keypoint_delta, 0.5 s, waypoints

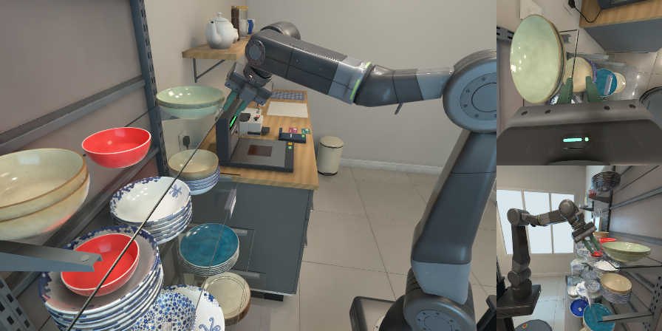R -38 238 723, -47 79 40, 88 47 10, 24. Camera 519, 1 50 87, 100 -2 0

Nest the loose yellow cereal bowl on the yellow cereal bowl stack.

R504636511486491492478470534
